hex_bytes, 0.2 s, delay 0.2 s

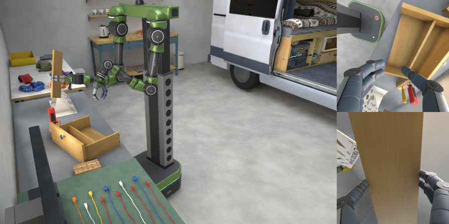R -882 676 2043, -97 1 22, -21 -40 -89, 103, tips 0 -59 145, 12 60 146, -12 60 147. L -487 719 1747, -12 99 9, -54 1 -84, 35, tips 0 27 145, 12 -26 146, -12 -26 146. Base. Camera 1045, 0 43 90, 100 1 0

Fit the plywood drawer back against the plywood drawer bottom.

8AD83F75D7208465FF4DB80080080080080080080080080080E7FE7FC7FD80B812B83800800800800800800800800800800800800
